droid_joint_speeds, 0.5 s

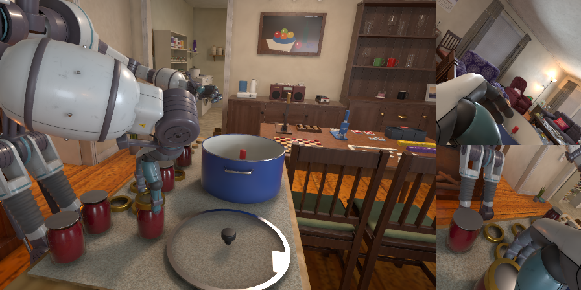R joints 94 57 -97 89 121 -80 -102, 604 -316 113, -1 -2 -100, -61 80 0, 63, tips 22 15 153, 34 99 155, 9 98 154. L joints 16 72 -16 104 162 -36 -25, 600 332 264, -1 -97 -25, -98 6 -17, 61, tips 21 -17 153, 33 -98 155, 9 -99 155. Torso joints 531. Base. Camera 838 -847 442, -13 94 -32, 99 15 4

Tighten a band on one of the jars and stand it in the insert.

[0.01, 0.39, -0.10, 0.48, -0.37, 1.13, 1.64, 0.60, 0.000, 0.000, 0.000, 0.000, 0.000, 0.000, 0.000, 0.000, 0.000, 0.01, 0.00, -0.01, 0.00, 0.00, 0.00, 0.00, 0.49, 0.000, 0.000, 0.000, 0.000, 0.000, 0.000, 0.000, 0.000, 0.000, 0.000, 0.000, 0.000, 0.000]
